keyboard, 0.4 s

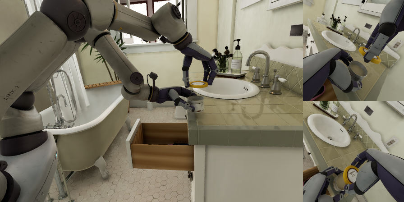R 160 165 655, 0 100 -1, 95 0 31, 64, tips 16 11 137, 26 89 138, 6 92 138, -15 85 134. L 148 252 652, 77 44 -46, -53 5 -85, 55, tips 17 -16 137, 26 -88 138, 5 -87 138, -11 -28 70. Camera 527, -2 33 94, 100 7 0

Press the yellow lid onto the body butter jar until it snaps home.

R> x14 L> a6 r8 w1 x15
